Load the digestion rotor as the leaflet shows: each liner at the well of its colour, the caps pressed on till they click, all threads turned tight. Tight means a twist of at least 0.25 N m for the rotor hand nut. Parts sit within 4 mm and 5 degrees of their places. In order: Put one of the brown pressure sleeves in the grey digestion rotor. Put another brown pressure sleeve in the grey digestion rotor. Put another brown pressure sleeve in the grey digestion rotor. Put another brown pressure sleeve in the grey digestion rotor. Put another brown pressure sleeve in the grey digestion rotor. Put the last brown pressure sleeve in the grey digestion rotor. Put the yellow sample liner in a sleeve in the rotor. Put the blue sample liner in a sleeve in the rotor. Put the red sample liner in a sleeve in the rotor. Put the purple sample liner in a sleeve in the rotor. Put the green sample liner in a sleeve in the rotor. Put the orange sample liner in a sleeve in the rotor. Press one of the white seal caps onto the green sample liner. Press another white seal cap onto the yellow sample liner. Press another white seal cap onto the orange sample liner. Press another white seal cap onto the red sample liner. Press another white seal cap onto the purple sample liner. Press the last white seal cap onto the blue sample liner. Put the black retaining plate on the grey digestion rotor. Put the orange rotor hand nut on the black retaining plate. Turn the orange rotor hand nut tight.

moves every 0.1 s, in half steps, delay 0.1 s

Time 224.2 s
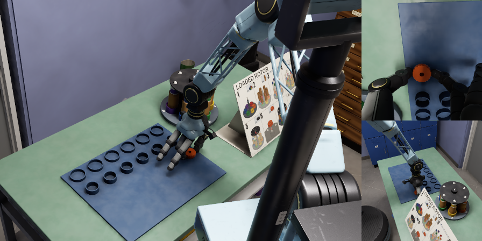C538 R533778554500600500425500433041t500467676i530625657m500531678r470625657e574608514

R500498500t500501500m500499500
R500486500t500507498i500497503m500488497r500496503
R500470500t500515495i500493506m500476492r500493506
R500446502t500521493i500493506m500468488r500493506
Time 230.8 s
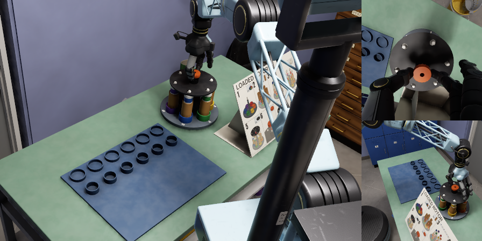C538 R534734624501600501549499587035t500470675i530598675m500529677r470594677e560624519

R496506502500590500500
R496506502500590500500
R496506502500592500500
R498504504500592500500
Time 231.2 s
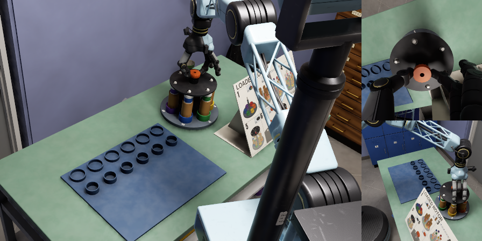C538 R534734625501600500592499539035t500470675i530598675m500529677r470594677e555625518

R498504504500592500500
R500504502500592500500
R500504502502590500500
R500504502502588500500
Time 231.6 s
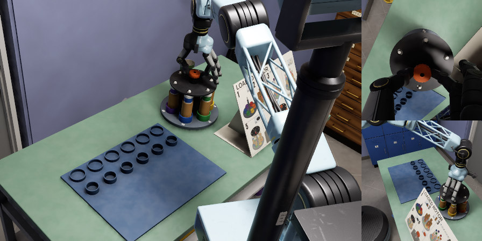C538 R534734625500600499596500473035t500470675i530598675m500529677r470594677e551627518

R500504502500578500500
R500504502500560500500
R500504502500538500500
R500504502500518500500
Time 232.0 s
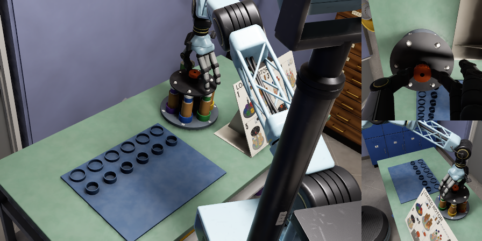C538 R534734625500600500568500427035t500471675i530598675m500529677r470594677e547628517

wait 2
Rt500515496i500499500m500475492
Rt500505499m500491498
Rt500499500i500501500m500500501
Ri500501500m500501500
Rt500499500
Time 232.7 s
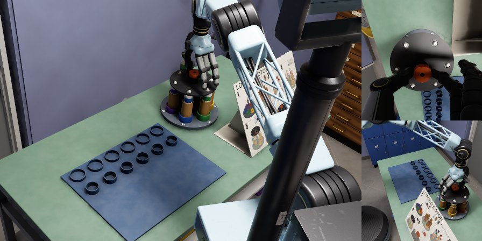C538 R534734625500600499562500422037t500470675i530598675m500531678r470594677e547628517

Rt500499500m500500499
Rt500497500m500501500
Rt500493500i500508495m500504500r500510495
Rt500493500i500514491m500505500r500517491
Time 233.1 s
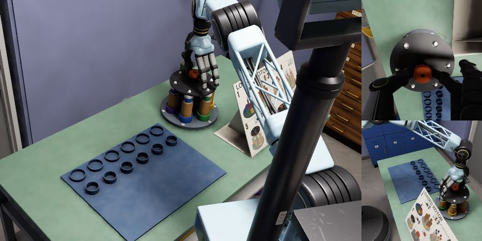C538 R534735625500600499562500422041t500468675i530598675m500532678r470594677e547629517

Ri500520487r500521487
R500500500500498500500i500516489m500501500r500519487
R500500500500490500500i500513490r500513490
R500500500502476500500r500510492
